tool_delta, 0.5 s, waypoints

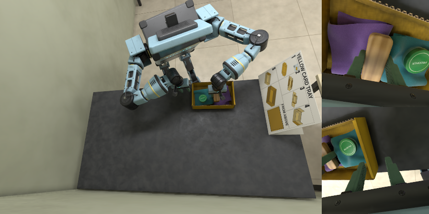R -70 1111 545, 25 97 -1, -96 25 7, 40. L 133 1192 527, 0 100 0, -100 0 -2, 39. Base. Camera 2036, -20 91 36, 98 21 0

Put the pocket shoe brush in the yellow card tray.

R500500500 L500500503500500500515 B500500500
